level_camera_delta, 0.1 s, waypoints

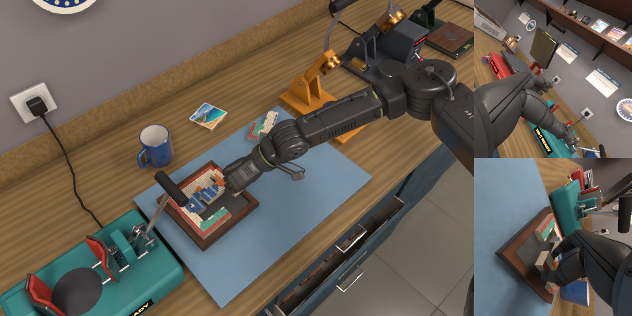R -13 773 517, -32 88 36, -75 0 -67, 13, tips 12 20 104, 13 55 105, 6 36 54, -8 33 49, -16 28 52. L -90 539 -5, -26 3 97, 96 8 25, 81, tips 13 10 103, 18 -89 104, 3 -89 105, -11 -90 102, -24 -88 86. Base. Camera 1700, 0 79 62, 100 1 0

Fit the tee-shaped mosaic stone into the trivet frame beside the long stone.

R500500501500500500488t505539481i507461477m500500500r500500500l501500500 L500500500500500500500 B500500500
